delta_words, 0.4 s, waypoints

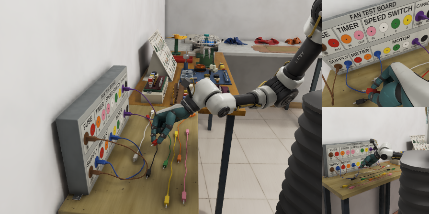R -12 443 717, -36 68 -64, -80 13 59, 0, tips 15 35 125, 16 57 127, 7 44 64, -10 43 57, -22 42 52. Base. Camera 532, 0 42 91, 100 0 0

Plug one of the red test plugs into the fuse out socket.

R left 18 up 35 near 19 tipnear 3 cw 18 tipright 2 close 1t502509498i501490497m500500501r499499501l501499501 B500500500
